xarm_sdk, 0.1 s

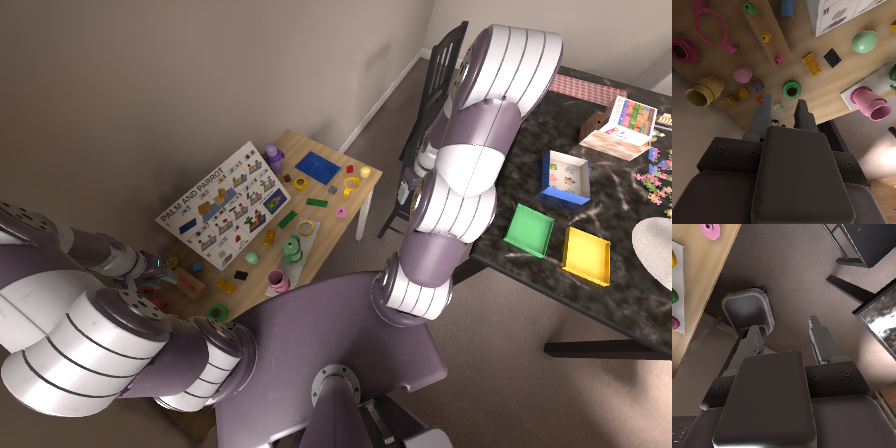R 334 -384 307, 1 0 -100, 0 -100 0, 68. L 329 383 245, 0 -1 -100, 0 -100 1, 35. Base. Camera 2 -21 935, 44 -15 -89, -32 -95 0
right.set_servo_cartesian([333.8, -384.5, 306.7, -180.0, -0.3, 0.2])
right.set_gripper_position(615)
left.set_servo_cartesian([329.0, 382.7, 244.7, 179.6, 0.2, 0.2])
left.set_gripper_position(315)
base.move(0.0, 0.0, 0.0)

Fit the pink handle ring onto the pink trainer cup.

right.set_servo_cartesian([333.8, -384.8, 306.7, -180.0, -0.3, 0.2])
left.set_servo_cartesian([335.9, 403.4, 230.2, 179.7, 0.2, 1.7])
left.set_gripper_position(677)
